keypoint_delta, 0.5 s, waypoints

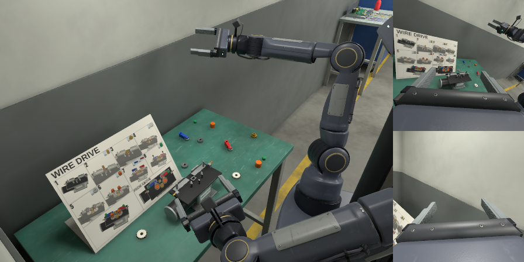R -9 346 1060, -99 -6 14, 15 -35 92, 110. L -1 520 464, -33 21 92, 89 -26 38, 110. Base. Camera 1664, -1 59 81, 100 2 0

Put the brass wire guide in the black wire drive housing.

R454515499488501556540535552 L500500500500500500500500500 B500500500
